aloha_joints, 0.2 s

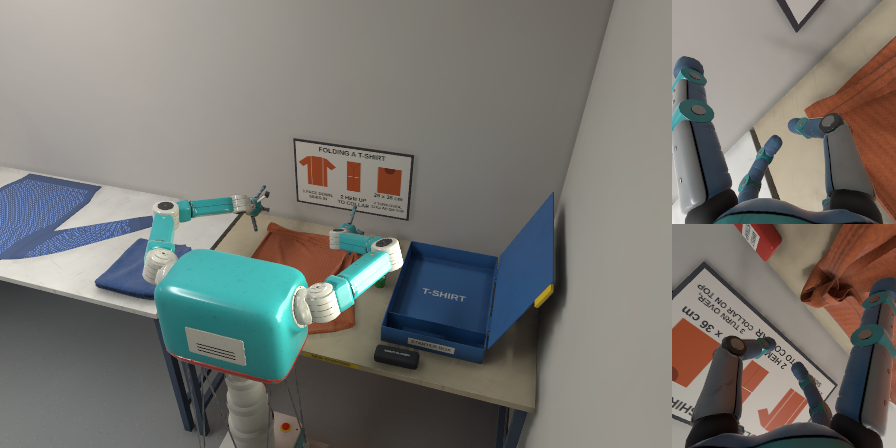R joints 84 46 -91 90 18 -56 8, 688 -184 138, 91 0 -42, -1 100 -1, 29, tips 0 -21 122, 97 0 108, 0 21 122, -97 0 108. L joints 79 50 -76 82 -139 51 -22, 707 239 149, 80 -1 -60, -1 -100 0, 14, tips 0 15 119, 94 0 110, 0 -12 118, -94 0 110. Torso joints 400. Base. Camera -1059 -691 1456, 77 26 -58, 31 -95 -1
[1.377, 0.878, -1.334, 1.434, -2.423, 0.895, -0.381, 0.11, 0.000, 0.015, 0.119, 0.094, 0.000, 0.110, 0.000, -0.012, 0.118, -0.094, 0.000, 0.110, 1.464, 0.800, -1.594, 1.570, 0.312, -0.971, 0.134, 0.23, 0.000, -0.021, 0.122, 0.097, 0.000, 0.108, 0.000, 0.021, 0.122, -0.097, 0.000, 0.108, 0.400, 0.000, 0.000, 0.000]

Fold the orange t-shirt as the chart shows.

[1.408, 0.914, -1.335, 1.495, -2.288, 0.972, -0.440, 0.27, 0.000, 0.024, 0.123, 0.096, 0.000, 0.109, 0.000, -0.024, 0.124, -0.097, 0.000, 0.108, 1.532, 0.847, -1.596, 1.611, 0.523, -0.970, 0.023, 0.26, 0.000, -0.024, 0.123, 0.096, 0.000, 0.109, 0.000, 0.024, 0.123, -0.096, 0.000, 0.108, 0.400, 0.000, 0.000, 0.000]
